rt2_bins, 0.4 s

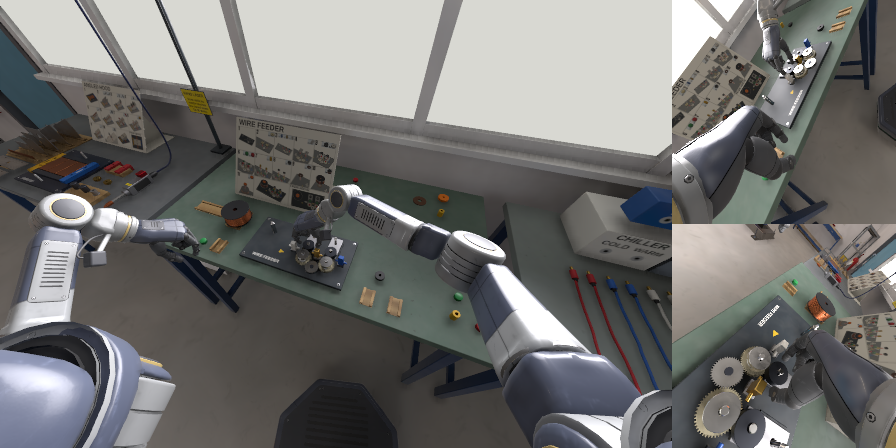R 537 142 47, 0 1 -100, 13 99 1, 29, tips 15 16 124, 15 77 125, 7 43 71, -10 41 61, -21 39 56. L 402 439 131, 0 0 -100, -62 78 0, 11, tips 14 -28 124, 15 -66 125, 6 -43 74, -10 -40 66, -21 -40 59. Base. Head 6 49. Camera 112 10 639, 65 6 -75, 10 -100 0

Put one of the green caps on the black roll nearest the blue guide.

0 118 90 163 127 127 121 195 128 132 128 128 124 128 128 128 129 128 128 130 128 128 129 128 128 128 128 128 128 224 128 128 128 128 128 128 128 128 128 128 128 128 128 128 128 128 128 128 128 128
